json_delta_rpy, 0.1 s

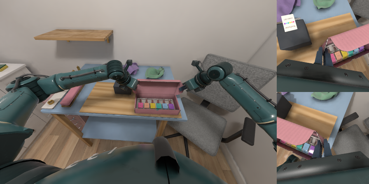R 564 -150 137, 41 33 -85, 67 -75 3, 8. L 515 129 137, 51 -20 -84, -39 -92 -2, 5. Base. Camera 109 17 512, 70 15 -70, 20 -98 0

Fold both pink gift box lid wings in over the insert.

{"right": {"position": {"x": -1.2, "y": 1.7, "z": 0.2}, "rotation": {"roll": -0.3, "pitch": 0.4, "yaw": -4.0}}, "left": {"position": {"x": -0.1, "y": -2.6, "z": -0.5}, "rotation": {"roll": 0.1, "pitch": 0.4, "yaw": 4.2}, "grip": 0.07}}
